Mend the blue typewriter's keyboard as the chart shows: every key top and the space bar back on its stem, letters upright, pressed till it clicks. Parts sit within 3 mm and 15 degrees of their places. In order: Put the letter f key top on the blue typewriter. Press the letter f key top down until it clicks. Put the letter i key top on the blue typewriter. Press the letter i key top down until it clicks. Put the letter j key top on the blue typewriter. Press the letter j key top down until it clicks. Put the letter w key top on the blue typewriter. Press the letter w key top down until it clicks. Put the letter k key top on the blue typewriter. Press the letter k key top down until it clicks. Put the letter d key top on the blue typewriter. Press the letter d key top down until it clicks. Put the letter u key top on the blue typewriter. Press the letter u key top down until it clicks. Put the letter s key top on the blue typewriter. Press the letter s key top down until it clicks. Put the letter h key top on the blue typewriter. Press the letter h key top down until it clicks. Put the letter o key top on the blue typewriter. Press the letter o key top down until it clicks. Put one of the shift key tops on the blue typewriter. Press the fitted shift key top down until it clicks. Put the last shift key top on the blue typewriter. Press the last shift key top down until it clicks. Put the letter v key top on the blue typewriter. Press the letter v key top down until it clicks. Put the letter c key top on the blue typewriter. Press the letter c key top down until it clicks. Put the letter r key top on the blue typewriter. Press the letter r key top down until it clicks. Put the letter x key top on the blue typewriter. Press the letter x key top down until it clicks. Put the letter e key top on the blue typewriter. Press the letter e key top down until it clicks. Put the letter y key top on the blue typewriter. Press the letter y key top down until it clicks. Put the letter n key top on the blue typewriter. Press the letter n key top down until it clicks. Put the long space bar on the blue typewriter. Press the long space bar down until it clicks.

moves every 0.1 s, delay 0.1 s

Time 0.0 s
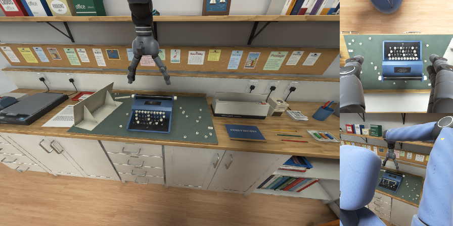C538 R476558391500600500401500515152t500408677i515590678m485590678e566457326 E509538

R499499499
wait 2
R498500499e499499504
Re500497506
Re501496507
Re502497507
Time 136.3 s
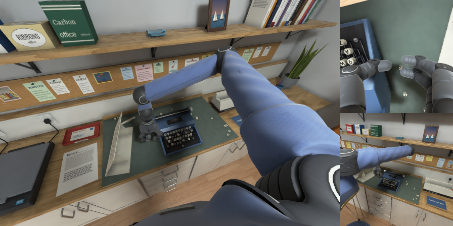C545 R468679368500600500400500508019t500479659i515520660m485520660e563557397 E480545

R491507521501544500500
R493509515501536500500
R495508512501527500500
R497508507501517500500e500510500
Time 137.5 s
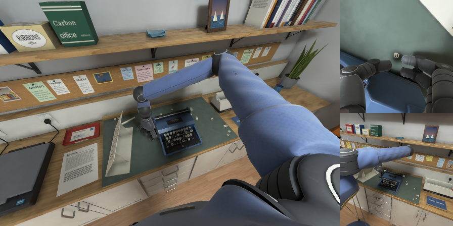C545 R464688378500600500431500572019t500479659i515520660m485520660e561563397 E480545

R499517499
R500513499
R500508498
R500503499
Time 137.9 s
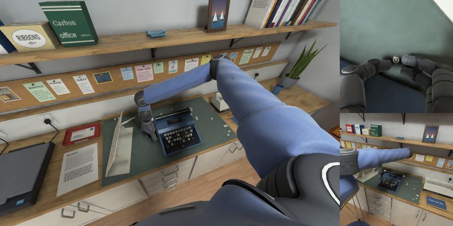C545 R464695378501600500431501572019t500479659i515520660m485520660e561568396 E480545

hold
hold
hold
Rt500505500i500495500m500495500
hold
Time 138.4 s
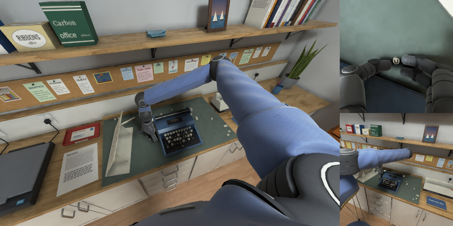C545 R464696379500600500431500572019t500479659i515520660m485520660e561568396 E480545

Ri500495500m500495500
Rt500499500i500499500m500499500
Rt500501499i500498499m500499499
Rt500502500i500498500m500498500
Rt500501499i500498499m500499499
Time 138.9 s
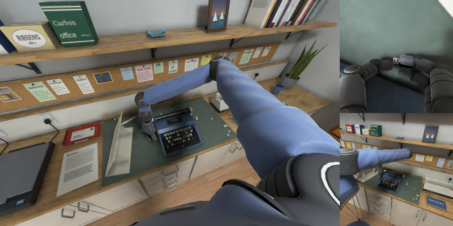C545 R464696379500600500431500572010t500483659i515515660m485515660e561568396 E480545

Rt500502498i500497499m500497499
R499497499t500502498
R499494499t500501499i500498499m500499500
R499488498t500501500
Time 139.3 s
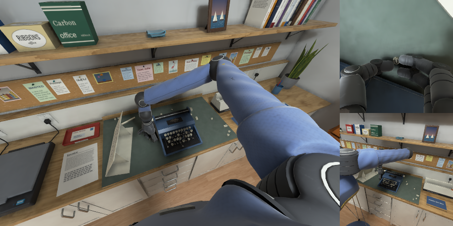C545 R464695379500600500431500572007t500484658i515514660m485513659e561568396 E480545

R500483498e503489501
R500481498i500497499m500499500e503487501
R500482499t500502499
R499486500
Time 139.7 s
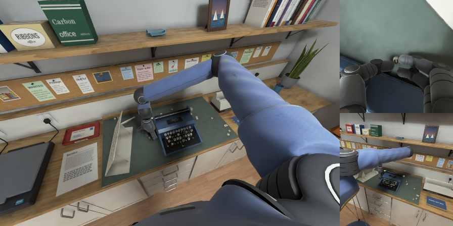C545 R464687379500600500431500572007t500484658i515514660m485512659e562562397 E480545

hold
hold
hold
R502493491500488500500i500497498
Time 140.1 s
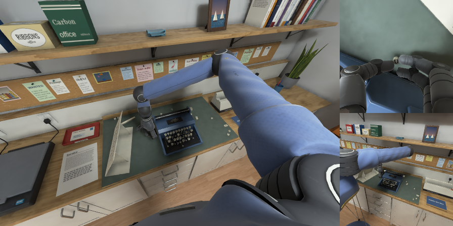C545 R464686379500600500431500572007t500484658i515514660m485512659e562561397 E480545

R506488483500475500500
R511482476500462500500t500503499i500496498m500499500e506483500
R514480472500454500500e508478500
R518481472500449500500e511479499
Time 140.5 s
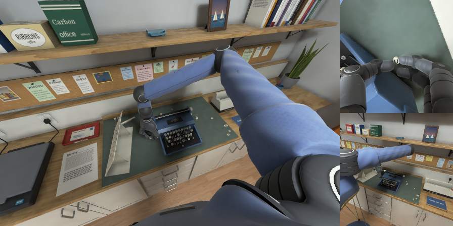C545 R467681371500600500408500539007t500484658i515514660m485511659e563557397 E480545

R521484474500448500500e514483498
R524487477500448500500t500502499e517485497
R526488480499448500500e520486496
R528491486499449499500i500497499m500501501e525490496
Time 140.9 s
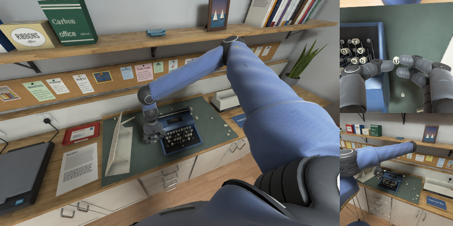C545 R476674362499600501406500465006t500484659i515514660m485511659e568548396 E480545

R530494490499450499500t500501500e528493495
R530496496500452500500e532492494
R529496500500454500500e532492493
R528497503500456499500i500498499m500501500e531493493
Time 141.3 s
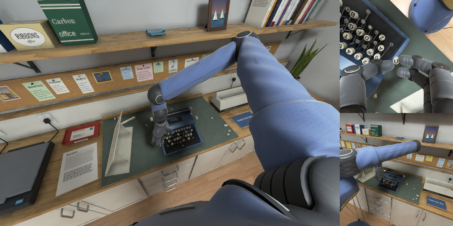C545 R491672359500600500460500408007t500484659i515514660m485512660e582543394 E480545

R526497505500457499500t500501499e531496492
R525496508500456500500e533495490
R525496509500456500500e533494490
R525496510500457500500e533493489
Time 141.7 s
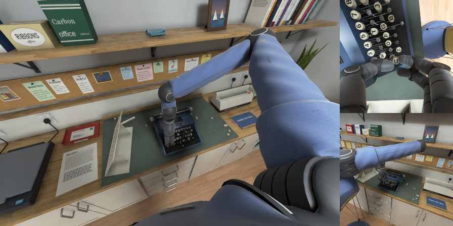C545 R501671362500600500522500402007t500483659i515514660m485512660e594540390 E480545

R524496512500458500500
R523497513500458500500
R522496513501458500500
R522496514501458500500e527495487
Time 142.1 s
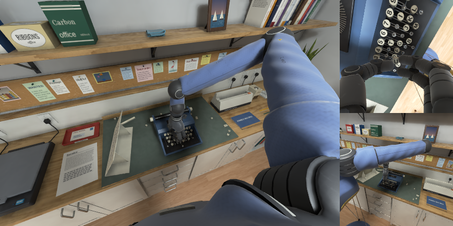C545 R510671367500600500568500427007t500483659i515514660m485512660e604539387 E480545

R521496514501458499500e526494488
R520497514500459499500e523496489
R520499514500459500500e523498488
R517504514500464500500
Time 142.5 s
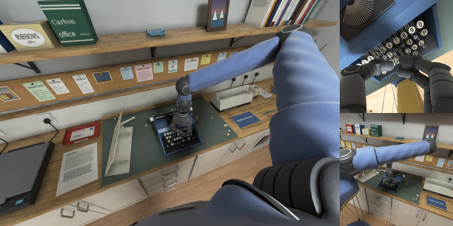C545 R519670374500600500598500479007t500483659i515514660m485512660e614537382 E480545

R514510511500470500500
R509514506500480500500
R504515502501491500500
R501511500e505516499
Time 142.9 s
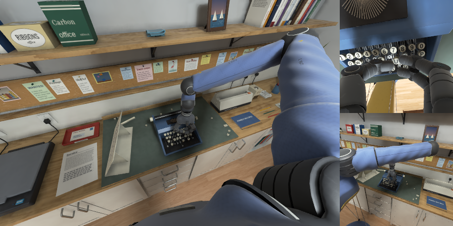C545 R524675378500600499599500516007t500483659i515514660m485512660e619538379 E480545

hold
R499500498500500500500
hold
hold
R500500499
